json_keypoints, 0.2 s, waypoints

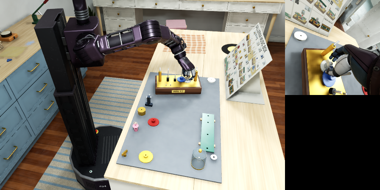R 584 -111 967, 0 0 -100, 63 -77 0, 30, tips 12 17 105, 20 60 106, 5 60 105, -8 35 50, -18 33 47. Base. Camera 302 -1131 1704, 2 77 -64, 100 -6 -5
{"arm": {"points": [583.6, -111.2, 1086.7, 567.5, -91.3, 966.7, 599.5, -130.4, 966.6], "thumb": [12.4, 17.2, 104.8], "index": [20.0, 60.4, 105.8], "middle": [5.4, 60.2, 105.3], "ring": [-8.3, 34.7, 50.3], "little": [-18.4, 33.0, 46.7]}, "base": [0.0, 0.0, 0.000]}

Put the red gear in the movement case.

{"arm": {"points": [583.7, -111.1, 1086.9, 567.8, -91.4, 966.9, 599.5, -130.1, 966.8], "thumb": [12.6, 17.2, 104.8], "index": [20.0, 60.2, 105.8], "middle": [5.4, 60.7, 105.3], "ring": [-8.3, 34.0, 53.8], "little": [-18.2, 32.8, 48.1]}, "base": [0.1, 0.0, 0.000]}
